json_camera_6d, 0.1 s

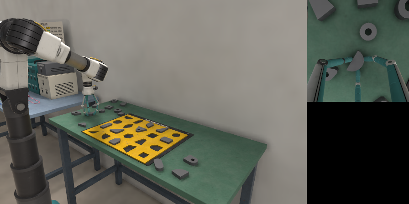R -454 82 1542, -1 95 31, 52 26 -81, 38, tips 0 -25 199, 22 13 200, -22 13 200. Base. Camera 572, 0 -95 -31
{"arm": {"position": [-0.454, 0.082, 1.542], "rotation": [0.852, -0.157, 0.499, 0.523, 0.265, -0.810], "gripper": 0.038, "thumb": [0.000, -0.025, 0.199], "index": [0.022, 0.013, 0.200], "middle": [-0.022, 0.013, 0.200]}, "base": [0.000, 0.000, 0.000]}

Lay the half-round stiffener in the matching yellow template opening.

{"arm": {"position": [-0.455, 0.075, 1.540], "rotation": [0.852, -0.157, 0.499, 0.523, 0.265, -0.810], "gripper": 0.021, "thumb": [0.000, -0.004, 0.192], "index": [-0.004, -0.002, 0.190], "middle": [0.003, -0.002, 0.190]}, "base": [0.000, 0.000, 0.000]}
